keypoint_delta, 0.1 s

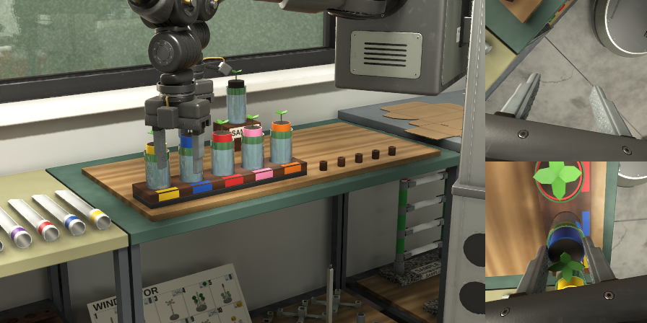R -116 371 1455, 0 100 0, 66 0 -75, 42. L -120 371 1232, 0 100 0, 92 0 -40, 64. Base. Camera 518, 0 29 96, 100 1 0

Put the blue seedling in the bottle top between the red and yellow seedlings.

R501507500502500496496500503 L500500500500500500501500500 B500500500
